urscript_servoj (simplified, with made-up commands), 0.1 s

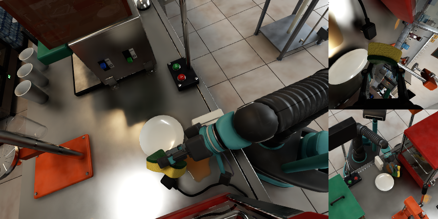R joints -53 -3 74 -16 50 -100, 438 425 1072, 68 56 -48, 4 62 78, 38. Torso joints 145. Camera 334 451 1521, 35 -30 -89, -88 -43 -20
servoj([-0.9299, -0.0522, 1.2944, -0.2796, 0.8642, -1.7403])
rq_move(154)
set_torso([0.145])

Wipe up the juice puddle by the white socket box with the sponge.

servoj([-0.9783, -0.1190, 1.4017, -0.3597, 0.8562, -2.0970])
rq_move(157)
